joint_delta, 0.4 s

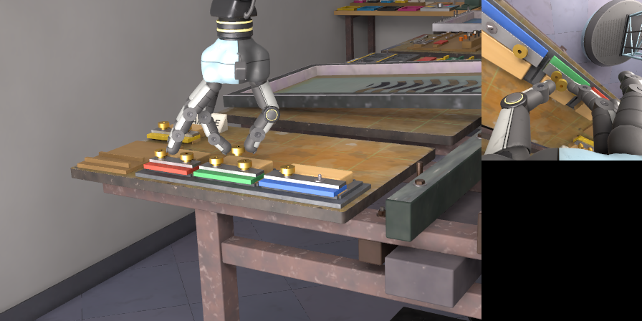R joints 27 30 32 123 -24 36 -146, 582 8 80, -4 2 -100, -98 20 4, 21, tips 0 -24 176, 30 108 169, 0 20 178, -30 109 169. Torso joints 589. Base. Camera 295 -1281 431, 21 94 -28, 97 -24 -6

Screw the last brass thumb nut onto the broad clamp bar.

R552546508420467541381485t500503499i500500500m500495498r500500500 B500500500
